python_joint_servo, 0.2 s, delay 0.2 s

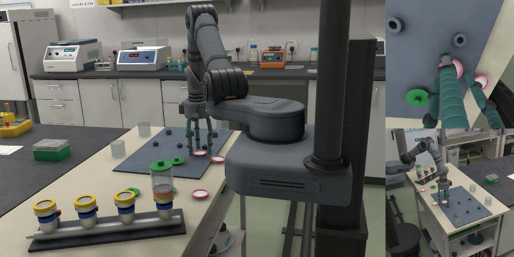R joints 21 38 46 107 -7 30 -33, 400 -370 32, 1 0 -100, -56 -83 0, 66. Torso joints 771. Base. Camera -51 910 564, 33 -89 -31, -94 -33 -6
arm.servo_j([0.360, 0.664, 0.811, 1.869, -0.125, 0.529, -0.574])
arm.gripper.move(0.066)
torso.move(0.771)
base.move(0.000, 0.000, 0.000)

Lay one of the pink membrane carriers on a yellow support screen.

arm.servo_j([0.357, 0.668, 0.830, 1.869, -0.118, 0.505, -0.569])
